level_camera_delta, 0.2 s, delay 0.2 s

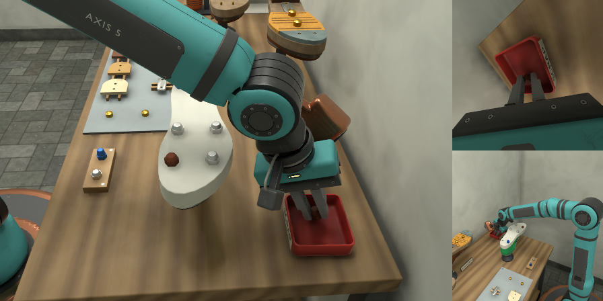R 144 455 383, 41 91 -1, -89 41 18, 15. Camera 1263, 1 66 75, 100 -1 0

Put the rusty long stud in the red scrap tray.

R500501500500500500515
